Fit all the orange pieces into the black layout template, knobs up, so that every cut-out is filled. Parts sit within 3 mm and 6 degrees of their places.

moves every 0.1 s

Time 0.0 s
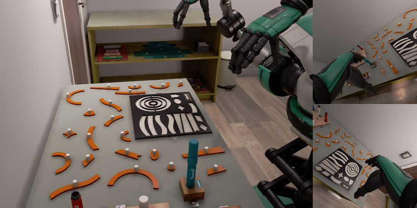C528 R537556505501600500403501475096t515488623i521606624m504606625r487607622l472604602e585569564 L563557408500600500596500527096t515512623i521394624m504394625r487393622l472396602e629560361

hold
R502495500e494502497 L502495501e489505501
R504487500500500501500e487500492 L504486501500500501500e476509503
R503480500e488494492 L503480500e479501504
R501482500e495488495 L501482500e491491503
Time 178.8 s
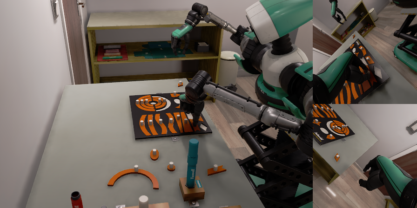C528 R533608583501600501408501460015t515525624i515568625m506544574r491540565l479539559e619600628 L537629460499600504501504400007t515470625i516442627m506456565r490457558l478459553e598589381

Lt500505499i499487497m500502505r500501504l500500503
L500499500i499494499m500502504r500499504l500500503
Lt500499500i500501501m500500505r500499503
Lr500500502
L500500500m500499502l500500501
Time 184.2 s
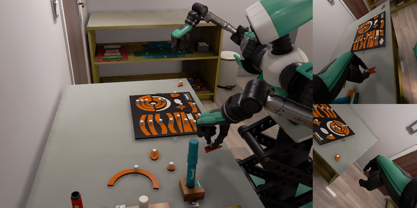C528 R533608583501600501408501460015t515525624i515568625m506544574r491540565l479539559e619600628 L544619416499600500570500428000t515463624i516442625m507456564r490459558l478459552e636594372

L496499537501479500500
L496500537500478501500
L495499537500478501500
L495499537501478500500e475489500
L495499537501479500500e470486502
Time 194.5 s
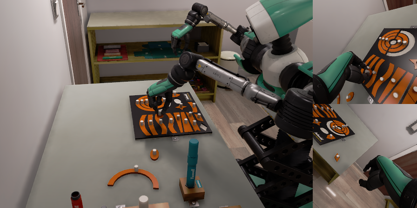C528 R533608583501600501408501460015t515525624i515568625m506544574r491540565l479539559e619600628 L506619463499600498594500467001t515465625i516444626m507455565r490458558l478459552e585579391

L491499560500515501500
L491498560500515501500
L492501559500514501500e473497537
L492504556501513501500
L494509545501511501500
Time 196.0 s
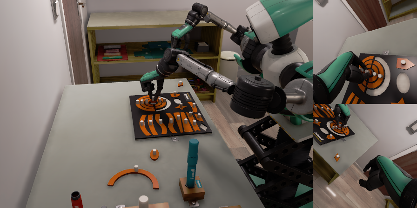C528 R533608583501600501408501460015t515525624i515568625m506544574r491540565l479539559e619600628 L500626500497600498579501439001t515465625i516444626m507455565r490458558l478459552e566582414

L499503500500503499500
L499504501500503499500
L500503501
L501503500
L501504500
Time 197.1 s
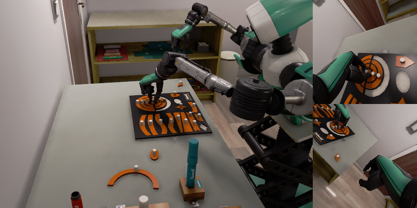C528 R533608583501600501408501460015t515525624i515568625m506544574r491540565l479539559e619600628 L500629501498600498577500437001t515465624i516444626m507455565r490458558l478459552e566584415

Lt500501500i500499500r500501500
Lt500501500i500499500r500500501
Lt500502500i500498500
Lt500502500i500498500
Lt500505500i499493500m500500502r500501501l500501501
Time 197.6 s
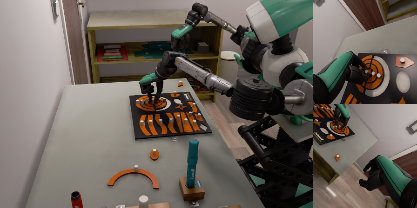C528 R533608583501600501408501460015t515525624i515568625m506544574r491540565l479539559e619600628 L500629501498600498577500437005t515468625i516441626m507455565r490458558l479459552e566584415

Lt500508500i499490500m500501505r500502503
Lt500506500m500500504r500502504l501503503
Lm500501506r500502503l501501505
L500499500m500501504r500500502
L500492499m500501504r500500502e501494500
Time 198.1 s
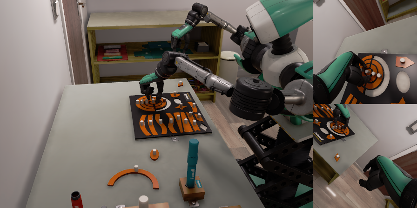C528 R533608583501600501408501460015t515525624i515568625m506544574r491540565l479539559e619600628 L500629501498600498577500437016t515475625i515431626m507457572r491461563l479461557e566584415

L500483496500499500500l500500502e502489500
L498480481500495500500r500500502
L496483462500490500500
L495490446500486499500l500500501
L494495440500484500500r499499501e521498468
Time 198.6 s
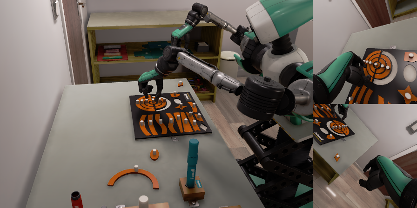C528 R533608583501600501408501460015t515525624i515568625m506544574r491540565l479539559e619600628 L498622488498600498584500446016t515475625i515431626m507457574r491460565l479461559e571580407

L494499438500483500500e523497469
L494499439500483500500
L494499439500484499500
L494499439500484499500
L494500439500484500500e521501480
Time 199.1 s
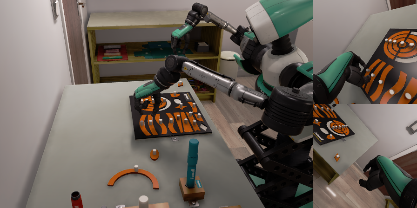C528 R533608583501600501408501460015t515525624i515568625m506544574r491540565l479539559e619600628 L495621457499600499596500472016t515475625i515431626m507457574r490460566l479461560e582581393

L494500440500484500500
L494499439500483500500
L494499439500483500500
L494499439500483500500
L494499440499484500500e513502491
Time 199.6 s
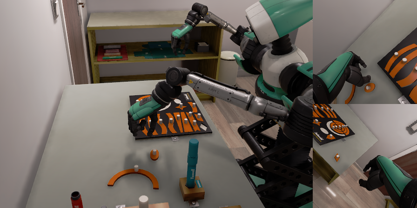C528 R533608583501600501408501460015t515525624i515568625m506544574r491540565l479539559e619600628 L493621426499600500600501501016t515475625i515431626m507457574r490460566l479461560e592583385

L494500443499485500500e511501493
L494501447500486500500e508500495
L496505459500489500500e506503496
L497507472500492500500e505502497
L499506486
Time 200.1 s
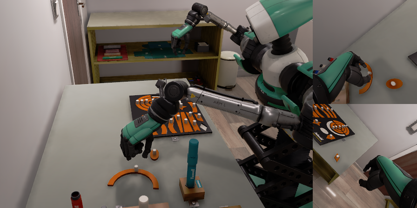C528 R533608583501600501408501460015t515525624i515568625m506544574r491540565l479539559e619600628 L490623403500600500597500522016t515475625i515431626m507457574r490460566l479461560e596584383

L500505494
L500502499
L500502500
L500501501
L500501501
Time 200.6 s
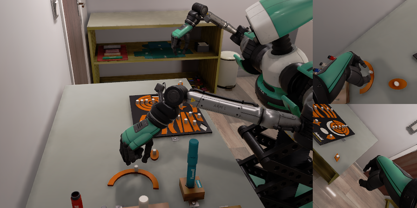C528 R533608583501600501408501460015t515525624i515568625m506544574r491540565l479539559e619600628 L490624401500600500597500523016t515475625i515431626m507457574r490460566l479461560e596584382

hold
hold
hold
L500508501t500495500i500506500
L499515501t500494500i500507500
L499516501i500507500
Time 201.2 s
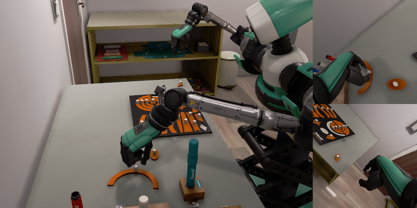C528 R533608583501600501408501460015t515525624i515568625m506544574r491540565l479539559e619600628 L490628402500600499597500523010t515471625i515435626m507457574r490460566l479461560e596586382

L500511500t500495500i501507500
Lt500495500i501507500
Lt500495500i501507500
Lt500495500i501507499
L500500500t501497499i501505498
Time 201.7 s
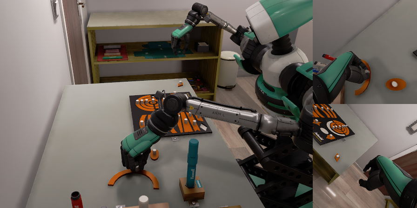C528 R533608583501600501408501460015t515525624i515568625m506544574r491540565l479539559e619600628 L490630402500600499597500523001t515466625i516444627m507457574r490460566l479461560e596586382

Lt501492497i501508497m500500498r500500498l500500498
Li501508497m500500497r500500497l501500497
Lt501491497i502509497m500500497
Lm500500497r500500497l501500497
Li501509497m500500497r500500497
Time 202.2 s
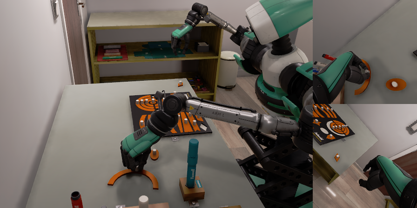C528 R533608583501600501408501460015t515525624i515568625m506544574r491540565l479539559e619600628 L490631402500600499597500523000t515466624i517444626m507457571r490460563l479461557e596587382

hold
Lm500500497r500499497l500500498
hold
hold
L500490500t501492498m500499498r500499498l500499499
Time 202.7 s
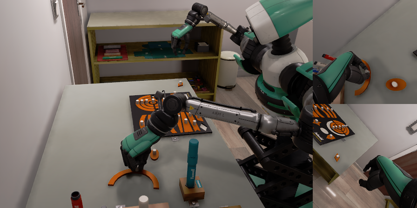C528 R533608583501600501408501460015t515525624i515568625m506544574r491540565l479539559e619600628 L490631402500600499597500523000t515466624i516444626m507457566r490459559l479461554e596587382

L501480503
L504471517500506500500
L509472533500512500500
L512480547500517500500e499493502
L515490554500520500500e499493502
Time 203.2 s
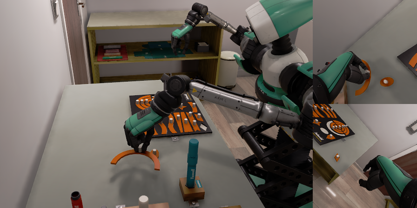C528 R533608583501600501408501460015t515525624i515568625m506544574r491540565l479539559e619600628 L493620413500600499599500510001t515466624i516445626m507456565r490459558l478460553e595584383

L515496558500521500500
L516500558500521500500
L515500558500522500500
L515500557500522500500
L515499558501521500500e486497510
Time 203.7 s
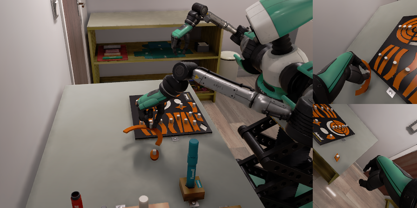C528 R533608583501600501408501460015t515525624i515568625m506544574r491540565l479539559e619600628 L500619442499600499596501473001t515466624i516445626m507456565r490459558l478460553e592583385

L515500558501521499500e484494513
L515499558500521499500
L516499558500522500500
L516500557501521500500
L515500557501521500500e478498522
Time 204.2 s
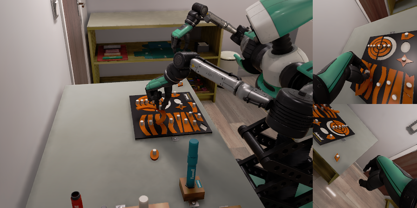C528 R533608583501600501408501460015t515525624i515568625m506544574r491540565l479539559e619600628 L507619471499600499580500440001t515466624i516445626m507456565r490459558l478460553e582581393

L515499557501521500500
L515500557500521500500
L514502554501520500500
L513508548501518500500e480505527
L509514533501512500500e487506518
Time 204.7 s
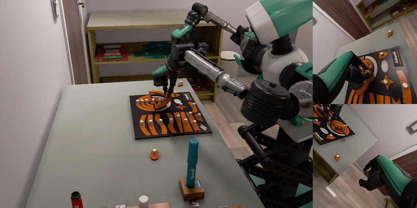C528 R533608583501600501408501460015t515525624i515568625m506544574r491540565l479539559e619600628 L514620499499600499554500416001t515466624i516445626m507456565r490459558l478460553e571582407

L505518517500506500500e493506509
L501515505
L500509501
L500504499
hold
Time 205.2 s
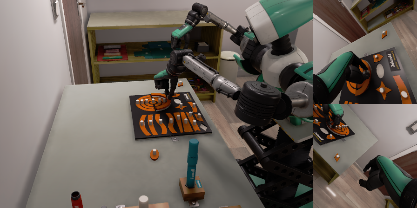C528 R533608583501600501408501460015t515525624i515568625m506544574r491540565l479539559e619600628 L515627503499600499550500413001t515466624i516445626m507456565r490459558l478460553e569584409

hold
hold
L501501500500502501500
L502503500500504503500
L502504500500504504500
L501504500
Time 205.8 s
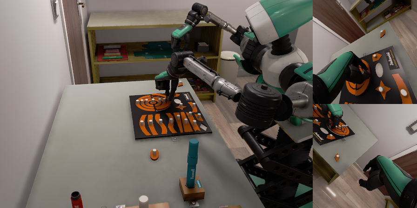C528 R533608583501600501408501460015t515525624i515568625m506544574r491540565l479539559e619600628 L516628503497600499547501412001t515466624i516445626m507456565r490459558l478460553e569585408

L500504500
L500504500
L500503500
L500502500
hold
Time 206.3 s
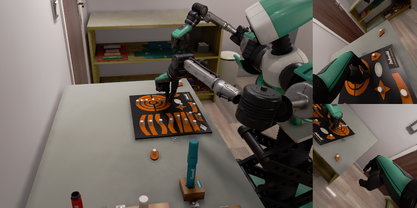C528 R533608583501600501408501460015t515525624i515568625m506544574r491540565l479539559e619600628 L516630503495600499546502411001t515466624i516445626m507456565r490459558l478460553e569586408

hold
hold
hold
L500501500
hold
hold
L500500500
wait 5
L500499500t500494499i501505499r500499500l500499499
L500498500t500499500i500501500r500499500l500499500
Lt500501500i500499500r500501500l500500501
Lt500502500r500501500l500501501
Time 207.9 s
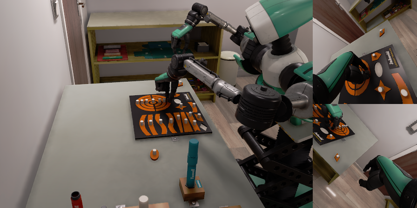C528 R533608583501600501408501460015t515525624i515568625m506544574r491540565l479539559e619600628 L515629503495600499546501411003t515467625i516443626m507456565r490459558l478459553e569586408

Lt500502499i500498499l500501500
Lt500502500i499497500
Lt500506500i499491500m500500502r500500502l501500501
Lt500508500i499489500m500499504r500502503l500500503
Lt500505500m499500504r500501506l500500503
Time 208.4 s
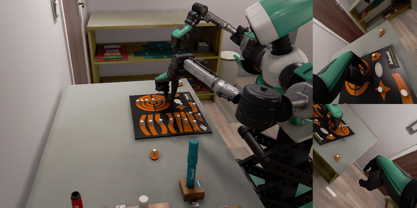C528 R533608583501600501408501460015t515525624i515568625m506544574r491540565l479539559e619600628 L515629503495600499546502411015t515474624i515434626m507455568r490460560l478460555e569586408

Li500496500m499499504l500500503
Lm500500502
L501492500m500500502r500500502l501500502
L502483503500501500500m500500502r500500502
L506480516500507500500
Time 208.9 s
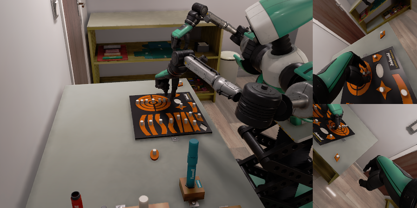C528 R533608583501600501408501460015t515525624i515568625m506544574r491540565l479539559e619600628 L516625504495600499545502411017t515475624i515431626m506455571r490460565l479460558e569585408

L511483532500514499500m500500502l500501501
L515490545500519499500
L516494549500521499500e484501539
L517498550500521499500m500501501l500500501e485501543
L518499549500521499500
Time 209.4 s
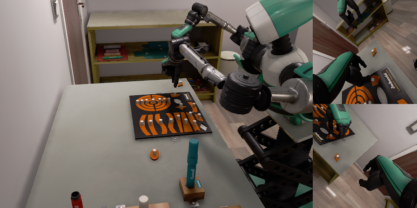C528 R533608583501600501408501460015t515525624i515568625m506544574r491540565l479539559e619600628 L523621527497600500513500401017t515475624i515431626m506456573r490460566l478461559e562585425

L518501548500521499500m500501501
L516500547500520499500
L514502541500517499500e497501543
L512505533500514500500e500496535
L507506520500509500500e501496522
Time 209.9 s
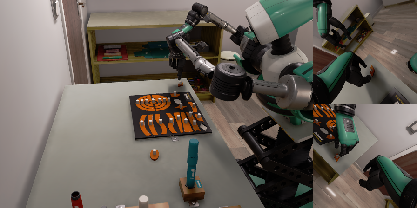C528 R533608583501600501408501460015t515525624i515568625m506544574r491540565l479539559e619600628 L531623547499600499483499401016t515475624i515431626m506457574r490460566l478461560e559586447

L504506510500505500500
L501504503
L500503501
L500502500
hold
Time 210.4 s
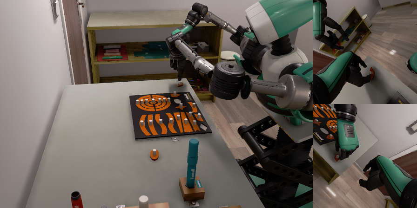C528 R533608583501600501408501460015t515525624i515568625m506544574r491540565l479539559e619600628 L531625549499600500480499402016t515475624i515431626m506457574r490460566l478461560e559587450

hold
L500500500
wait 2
L501507499t501495500i500506500
L501514499t500494500
L500515499i500507500
L500510500t500495500i501507500
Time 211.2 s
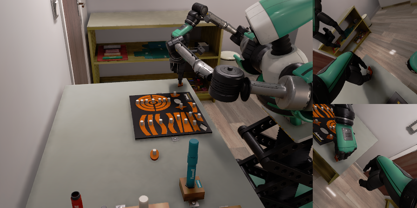C528 R533608583501600501408501460015t515525624i515568625m506544574r491540565l479539559e619600628 L531629548499600499481499402008t515470625i515437626m506457574r490460566l478461560e558589450

L500505500t500495500i501507500
Lt500495500i501507500
Lt500495500i501507500
Lt500497499i500505498
Lt501493497i501508496m500500498r500499498l501500498
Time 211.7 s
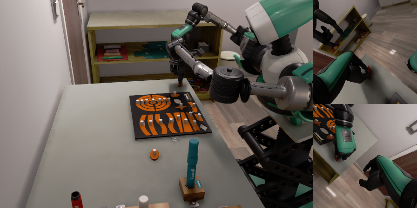C528 R533608583501600501408501460015t515525624i515568625m506544574r491540565l479539559e619600628 L531631548499600500481499402001t515467625i516444627m506457574r490460566l478461560e558590450

Lt501491497m500500497r500500497
Li501506497m500500497r500500497l501500497
Lt501492498m500500497r500500497
Lt501493498m500500497r500500497l500500498
Lm500500497r500500497l500500498
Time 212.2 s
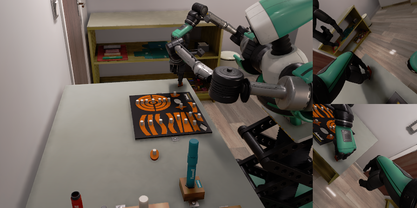C528 R533608583501600501408501460015t515525624i515568625m506544574r491540565l479539559e619600628 L531631548499600500481499402000t515465624i516444626m506456570r490460561l479461556e558590450

hold
Lm500500497r500499498l500499498
hold
L500494500
L500485500m500499498r499499499l500499498
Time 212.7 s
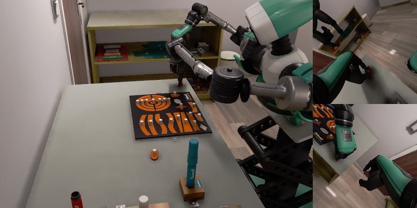C528 R533608583501600501408501460015t515525624i515568625m506544574r491540565l479539559e619600628 L531629548499600500481499402000t515465624i516444626m507456566r490459559l479460553e558590450

L502477491500498500500e502484490
L504473475500494500500e503477471
L506476457500491500500e506478450
L508486445500489500500e509486440
L509494440499488500500e514493436
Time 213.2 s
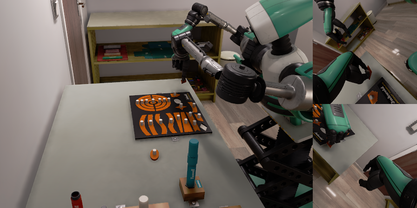C528 R533608583501600501408501460015t515525624i515568625m506544574r491540565l479539559e619600628 L533619531498600500493500400001t515465624i516444626m507455565r490458558l478459552e560581433

L510499439499487500500e519495438
L510500439499487499500e525496439
L509500439499487499500e529498443
L509499439499486499500e533500447
L509500439499486500500e537503450
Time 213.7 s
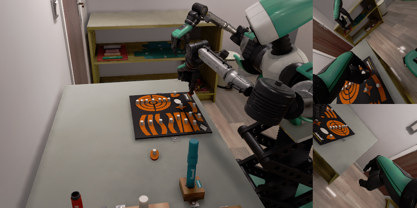C528 R533608583501600501408501460015t515525624i515568625m506544574r491540565l479539559e619600628 L538619501499600499517499401001t515465624i516444626m507455565r490458558l478459552e573580403

L509500439499487500500e541505453
L509500439499487499500e544505458
L509499439499487499500
L509500439498487499500
L508503442498488500500
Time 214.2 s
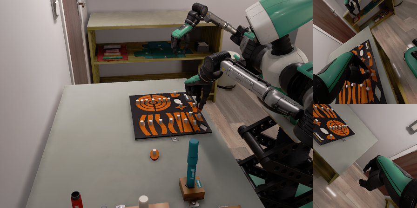C528 R533608583501600501408501460015t515525624i515568625m506544574r491540565l479539559e619600628 L543619470499600498539499408001t515465624i516444626m507455565r490458558l478459552e596583382

L507508448499489499500
L505513462499492499500
L503516480
L501515494499499500500
L500511499
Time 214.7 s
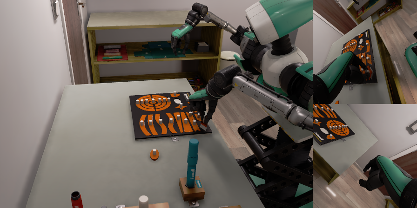C528 R533608583501600501408501460015t515525624i515568625m506544574r491540565l479539559e619600628 L545626457500600497547498412001t515465624i516444626m507455565r490458558l478459552e611589375

L499505500
L500502500
hold
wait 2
L500501500
L500503500500500501500e501499500
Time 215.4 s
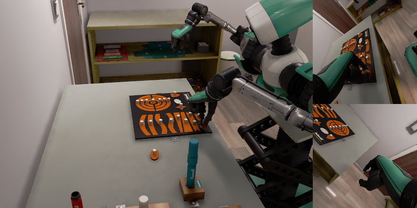C528 R533608583501600501408501460015t515525624i515568625m506544574r491540565l479539559e619600628 L545627457500600497547498412001t515465624i516444626m507455565r490458558l478459552e611590375

L500505500e503498499
L500504500500501501500
L500503501
L501504500
L500504500
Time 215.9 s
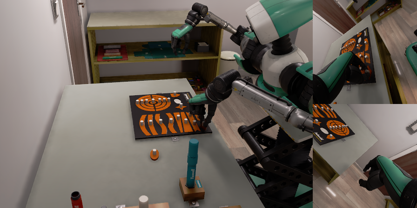C528 R533608583501600501408501460015t515525624i515568625m506544574r491540565l479539559e619600628 L545629457499600497546498411001t515465624i516444626m507455565r490458558l478459552e611589375

L500503500
hold
hold
L500499500t500497499i501505499
L500498500t500499500i500501500
Lt500501500i500499500
